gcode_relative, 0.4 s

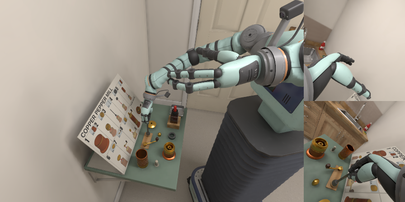R 528 -175 977, 2 7 -100, 64 76 7, 0, tips 13 34 105, 21 47 106, 6 42 105. L 481 131 1501, 64 -75 -16, -76 -65 4, 81, tips 13 10 103, 18 -89 104, 3 -89 105. Base. Camera 595 397 1686, -12 -70 -70, -98 20 -3

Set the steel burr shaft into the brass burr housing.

T1 G91 G1 X-2.0 Y2.8 Z37.3
